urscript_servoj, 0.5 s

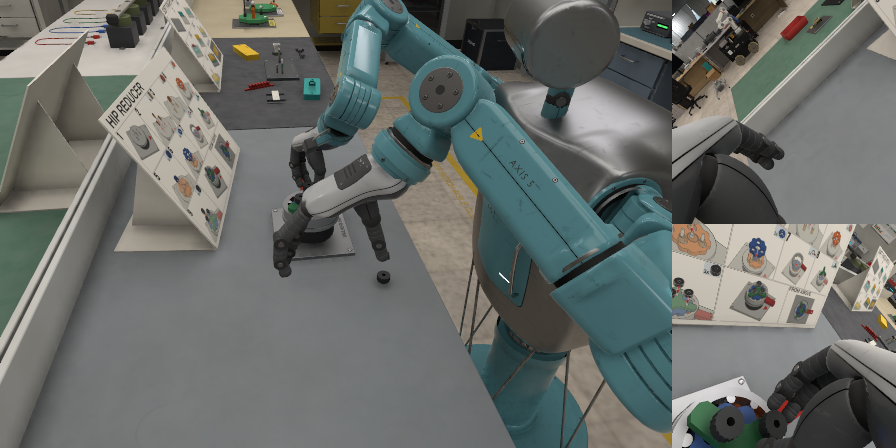R joints 141 14 -113 101 98 -101 139, 527 -121 950, 0 0 -100, 45 -89 0, 25, tips 14 26 124, 24 66 125, 6 66 126. L joints 125 52 -72 111 80 -97 57, 540 232 1061, 1 0 -100, -100 0 -1, 96, tips 15 12 123, 21 -106 124, 4 -106 125. Torso joints 156. Base. Camera 620 642 1409, -16 -80 -58, -99 17 3
servoj([2.4591, 0.2470, -1.9786, 1.7553, 1.7080, -1.7599, 2.4245]) # right
rq_move(189) # right
set_thumb([0.014, 0.026, 0.124]) # right
set_index([0.024, 0.066, 0.125]) # right
set_middle([0.006, 0.066, 0.126]) # right
servoj([2.1764, 0.9142, -1.2586, 1.9400, 1.4033, -1.6875, 0.9866]) # left
rq_move(0) # left
set_thumb([0.015, 0.012, 0.123]) # left
set_index([0.021, -0.106, 0.124]) # left
set_middle([0.004, -0.106, 0.125]) # left
set_torso([0.156])
set_base([0.000, 0.000, 0.0000])

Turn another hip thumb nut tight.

servoj([2.4844, 0.4229, -1.9465, 1.9884, 1.4818, -1.5527, 2.0275]) # right
rq_move(186) # right
set_index([0.024, 0.067, 0.125]) # right
set_middle([0.007, 0.067, 0.126]) # right
